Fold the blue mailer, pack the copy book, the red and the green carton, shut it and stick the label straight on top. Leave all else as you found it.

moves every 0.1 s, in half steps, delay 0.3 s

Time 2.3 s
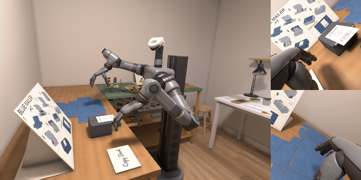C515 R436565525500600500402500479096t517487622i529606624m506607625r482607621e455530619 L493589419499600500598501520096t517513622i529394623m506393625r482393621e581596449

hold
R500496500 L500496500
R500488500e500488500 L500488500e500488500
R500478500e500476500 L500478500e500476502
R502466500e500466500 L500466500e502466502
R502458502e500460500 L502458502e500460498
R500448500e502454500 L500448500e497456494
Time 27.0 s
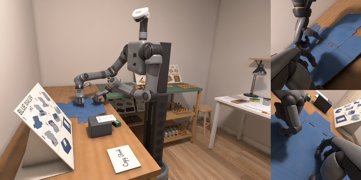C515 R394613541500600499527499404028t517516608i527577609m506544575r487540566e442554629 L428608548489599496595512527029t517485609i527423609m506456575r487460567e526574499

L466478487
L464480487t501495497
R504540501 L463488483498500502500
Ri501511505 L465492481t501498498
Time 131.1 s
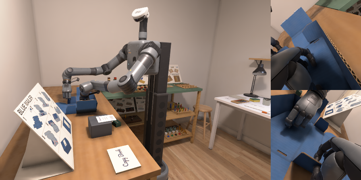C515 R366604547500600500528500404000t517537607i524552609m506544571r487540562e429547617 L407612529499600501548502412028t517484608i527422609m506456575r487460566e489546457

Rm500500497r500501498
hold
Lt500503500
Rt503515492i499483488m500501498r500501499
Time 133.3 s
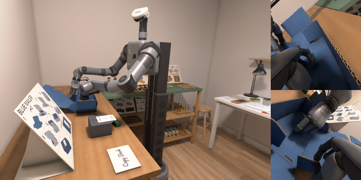C515 R376598552473596490528497404000t517538607i524551610m506545564r486543556e446553636 L407613529499600501547501412029t517485608i527423609m506456575r487460566e489546457

R524516511497498508500
R524518509499500504500
R522520509500500502500
R519520507500498502500
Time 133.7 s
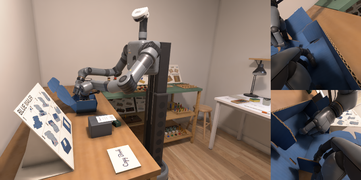C515 R381597553464592486528497404000t517538607i524551610m506545564r486543556e453555641 L407613529499600501547502412029t517485608i527423609m506456575r487460566e489546457

R515520506
R511522506t504515493i499483485
R511522504
R509520505
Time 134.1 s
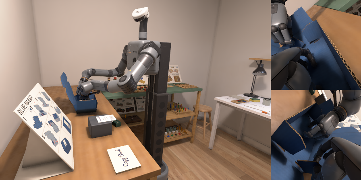C515 R385599555460590485528496404000t517538607i524551610m506545564r486543556e459555644 L407613529499600501547502412029t517485608i527423609m506456575r487460566e489546457

R504516501
R500514500
Lt502502501
hold
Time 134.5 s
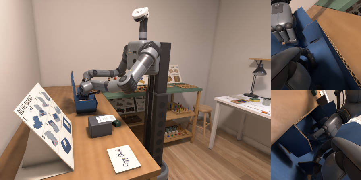C515 R388601556460590484529496404000t517537607i524551609m506545564r486543556e461555646 L407613529499600501547502412029t517485608i527423609m506456575r487460566e489546457

L496504499500500498500
L497504496498498498500t502503500
L501506496t500501500
L505496495t499498500i500496501
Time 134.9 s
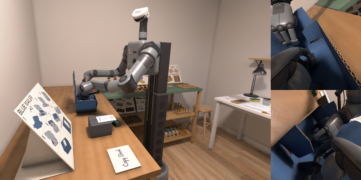C515 R388601556460590484529496404000t517537607i524551609m506545564r486543556e462555646 L407612529499600501547502412029t517485608i527423609m506456575r487460566e489546457

L503476495498500498500i500499500
L508432485500502500500i500503498
L515394467504502501500i499507497
L525384450509504505500
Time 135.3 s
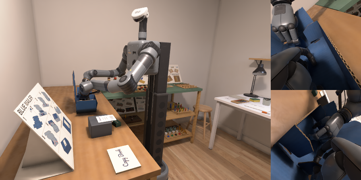C515 R388601556460590484529496404000t517537607i524551609m506545564r486543556e462555646 L408611528499600501548501412034t518486608i527416612m506456575r487460566e490546456

L531390433513506504500
L536406414515506504500
L538418399519506505500i500501500
L538440387521508507500
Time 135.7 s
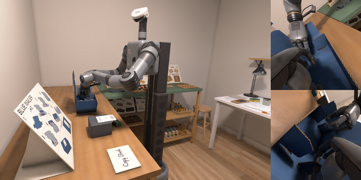C515 R388601556460590484529496404000t517537607i524551609m506545564r486543556e462555646 L411592522497600504547505412029t518485608i527421610m506456575r487460566e494539447

L537460377524510509500
L535482369524510509500
L534500374524510509500
L525512395519508505500
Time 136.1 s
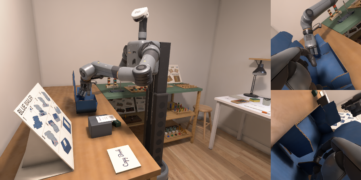C515 R388601556460590484529496404000t517537607i524551609m506545564r486543556e462555646 L419574502492598516542518411028t518484608i527423609m506456575r487460566e511528435

L517516423513506504500
L508512458
L500506486502500500500
hold
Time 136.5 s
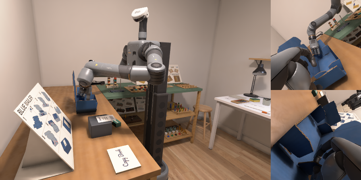C515 R388601556460590484529496404000t517537607i524551609m506545564r486543556e462555646 L426573477487594532535534413028t518484608i527423609m506456575r487460566e525526432

hold
hold
hold
hold
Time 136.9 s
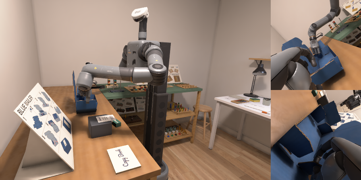C515 R388601556460590484529496404000t517537607i524551609m506545564r486543556e462555646 L427574472487593535533537413028t518484608i527423609m506456575r487460566e526527433

L496502501
Rt504515494i499483485
L496502499
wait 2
Li500499502m500500501
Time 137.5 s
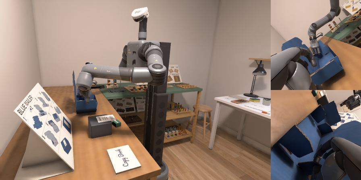C515 R388601556460590484529496404000t517537607i524551609m506545564r486543556e462555646 L427574472487593535533537413028t518484608i527423609m506456575r487460566e525527433

Lt499504507i500493509m500499511
Lt499514513i501482514m500489531
Lt499524513i502477512m500461546
Lt500524507m500441537
Lm500455518
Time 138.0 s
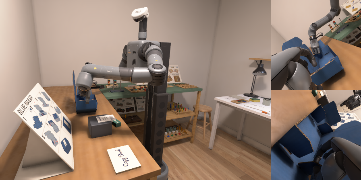C515 R388601556460590484529496404000t517537607i524551609m506545564r486543556e462555646 L427574472487593535533537413033t517487612i527418616m506456582r487460566e525527433

Li500496499m500474501
Lm500489499
hold
Lm500496500
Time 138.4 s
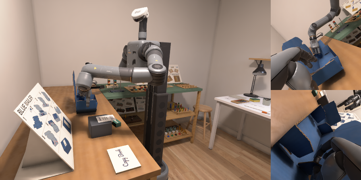C515 R388601556460590484529496404000t517537607i524551609m506545564r486543556e462555646 L427574472487593535533537413096t517512622i529397625m506402625r487460566e525527433

hold
hold
hold
hold
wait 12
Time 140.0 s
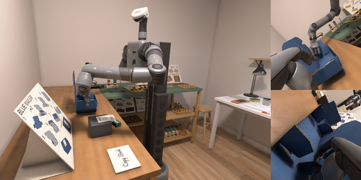C515 R388601556460590484529496404000t517537607i524551609m506545564r486543556e462555646 L427574472487593535533537413096t517513622i529395624m506393624r487460566e525527433

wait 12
L498524500t500490502i500504501m500505500e496506503
L496548501t500484502i499510501m500510500e495514507
L495554505t500484501i499511500m500512500e491522509
L492548511t500489500i499509499m500512500e491522509
L489540522t500496499i499508499m500512500e489520510
L486526530t500495500m500510500e489514508
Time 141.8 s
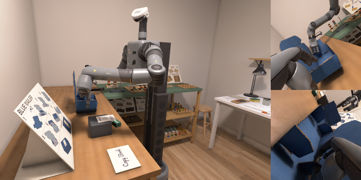C515 R388601556460590484529496404000t517537607i524551609m506545564r486543556e462555646 L427579472487593535533537413089t517504624i528400625m506398624r487460566e525529434

L485512537498500498500i499506500m500505500
L484500541496498499500t500495500i500501500m500499500
L482494543496500499500t500490500i500503501m500502500r500500499
L484492543496500499500t500485499i500506500m500505499r500500497
